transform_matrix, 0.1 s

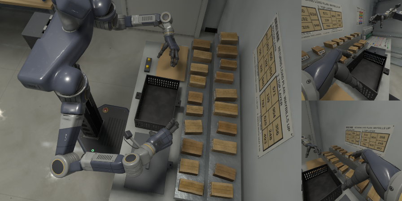R 456 -237 353, 0 71 -71, 80 43 42, 96, tips 15 -12 123, 23 106 124, 6 106 125, -10 40 66, -21 39 60. L 403 219 236, -22 -63 -74, -77 57 -26, 96, tips 15 12 123, 23 -106 124, 6 -106 125, -10 -40 66, -21 -39 60. Base. Camera 475 -625 1312, -9 47 -88, 98 19 0
right matrix: -0.598 0.802 -0.005 0.456 0.566 0.426 0.706 -0.237 0.568 0.419 -0.708 0.353; gripper: 0.096; thumb: 0.015 -0.012 0.123; index: 0.023 0.106 0.124; middle: 0.006 0.106 0.125; ring: -0.010 0.040 0.066; little: -0.021 0.039 0.060
left matrix: -0.594 -0.775 -0.216 0.403 -0.520 0.574 -0.632 0.219 0.614 -0.264 -0.744 0.236; gripper: 0.096; thumb: 0.015 0.012 0.123; index: 0.023 -0.106 0.124; middle: 0.006 -0.106 0.125; ring: -0.010 -0.040 0.066; little: -0.021 -0.039 0.060
base: 0.000 0.000 0.000

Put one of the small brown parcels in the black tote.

right matrix: -0.598 0.802 -0.003 0.455 0.564 0.424 0.709 -0.238 0.569 0.422 -0.706 0.353; middle: 0.005 0.106 0.125; ring: -0.010 0.040 0.067
left matrix: -0.595 -0.774 -0.215 0.403 -0.521 0.575 -0.630 0.218 0.612 -0.263 -0.746 0.236; middle: 0.005 -0.106 0.125; ring: -0.010 -0.040 0.067
base: 0.014 0.014 0.011
